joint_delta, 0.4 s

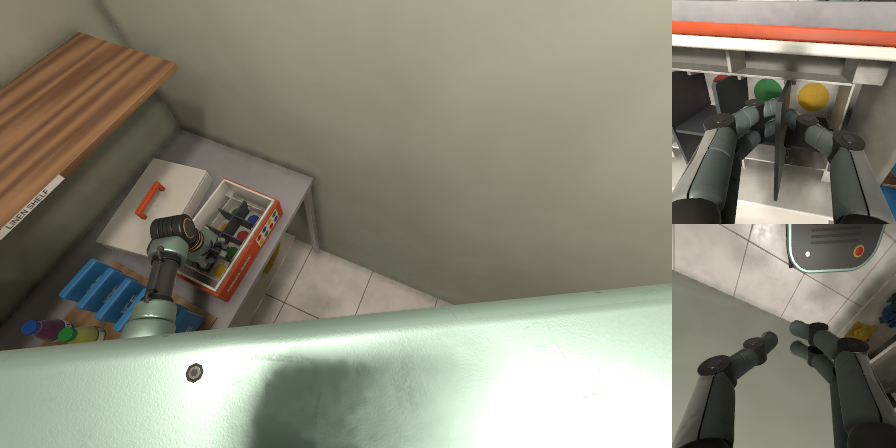R joints -43 0 109 0 -57 -90, 183 -237 853, 15 0 -99, -1 100 0, 12, tips 0 -15 146, 12 14 147, -12 14 147. L joints 3 13 76 17 -73 -34, 449 318 864, 12 -6 -99, -86 50 -13, 0, tips 0 7 142, 12 -7 144, -12 -7 145. Torso joints 945. Base. Camera 113 -5 1686, 44 -4 -90, -10 -100 0

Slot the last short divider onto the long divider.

R500500500500500500501t500500500i500500500m500500500 L504495478491517496500t500477486i500522488m500523487 B500500500
